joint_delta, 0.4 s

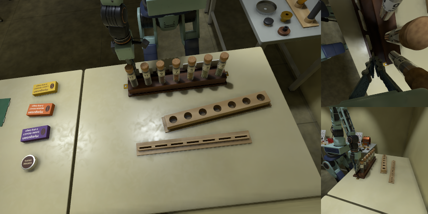R joints 46 31 14 128 -19 23 -105, 339 -201 69, 0 0 -100, 100 -1 0, 4. Torso joints 343. Base. Camera 868 -79 728, -44 -3 -90, 10 99 -8

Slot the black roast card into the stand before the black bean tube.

R496506496500497494503496
